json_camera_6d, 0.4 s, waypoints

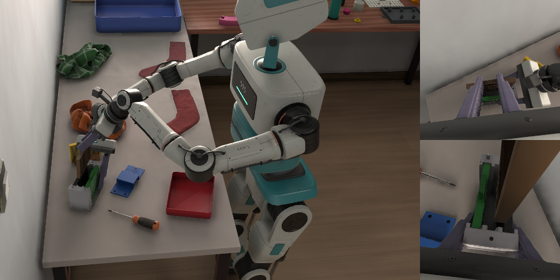R -424 155 1922, -17 99 2, -98 -17 9, 67. L -408 12 1767, -65 51 56, 17 -62 77, 29. Base. Camera 1403, 7 -77 -64
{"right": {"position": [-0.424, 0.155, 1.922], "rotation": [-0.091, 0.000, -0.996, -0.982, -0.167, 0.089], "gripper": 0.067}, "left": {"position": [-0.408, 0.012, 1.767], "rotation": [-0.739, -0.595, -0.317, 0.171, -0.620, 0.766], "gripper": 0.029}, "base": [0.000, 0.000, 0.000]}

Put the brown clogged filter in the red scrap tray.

{"right": {"position": [-0.423, 0.155, 1.923], "rotation": [-0.093, 0.009, -0.996, -0.982, -0.166, 0.091], "gripper": 0.083}, "left": {"position": [-0.408, 0.012, 1.767], "rotation": [-0.737, -0.597, -0.316, 0.173, -0.619, 0.766], "gripper": 0.000}, "base": [0.000, 0.000, 0.000]}
